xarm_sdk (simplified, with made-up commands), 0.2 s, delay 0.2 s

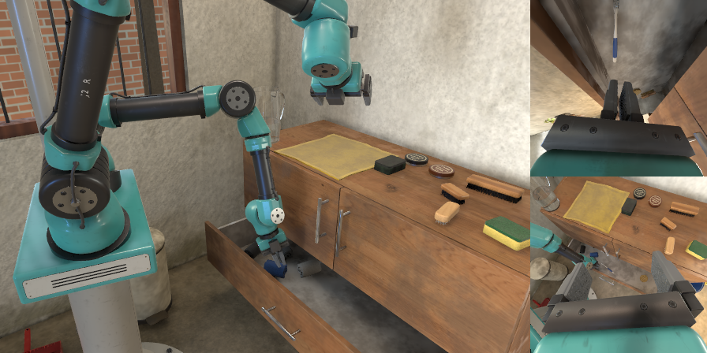R 591 -298 838, 60 53 -60, 71 -69 10, 94. L 569 -30 206, 26 -31 -92, 95 -10 30, 8. Camera 94 -1041 1052, 35 84 -43, 92 -38 0
right.set_servo_cartesian([590.7, -297.8, 838.3, 170.8, -52.7, 53.1])
right.set_gripper_position(850)
left.set_servo_cartesian([569.0, -30.5, 206.3, 161.9, 15.7, 79.1])
left.set_gripper_position(72)

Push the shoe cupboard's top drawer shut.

right.set_servo_cartesian([590.6, -297.9, 838.4, 170.7, -52.7, 53.1])
left.set_servo_cartesian([515.5, -51.2, 219.3, 152.4, 3.8, 74.1])
left.set_gripper_position(3)
